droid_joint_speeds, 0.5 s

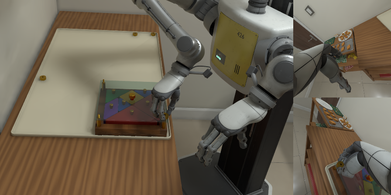R joints 113 26 -93 117 -114 72 -70, 441 95 95, 0 1 -100, 97 23 0, 17, tips 16 33 134, 26 66 135, 7 67 134, -11 43 65. L joints 50 121 -44 141 84 -50 53, 472 424 234, 0 0 -100, -100 0 0, 104, tips 9 10 133, 25 -112 135, 6 -113 135, -11 -113 131. Torso joints 628. Base. Camera 943 894 810, -39 -72 -57, -90 43 6

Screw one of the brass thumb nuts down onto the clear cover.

[0.00, -0.42, -0.01, -0.65, 0.77, 0.79, 1.27, 0.98, -0.003, -0.018, 0.008, 0.001, 0.010, 0.004, -0.001, 0.011, 0.005, 0.000, 0.003, -0.006, 0.00, 0.00, 0.01, 0.00, 0.00, -0.01, 0.00, 0.00, 0.000, 0.000, 0.000, 0.000, 0.000, 0.000, 0.000, 0.000, 0.000, 0.000, 0.000, 0.000, -0.001, 0.000, 0.000, 0.000]
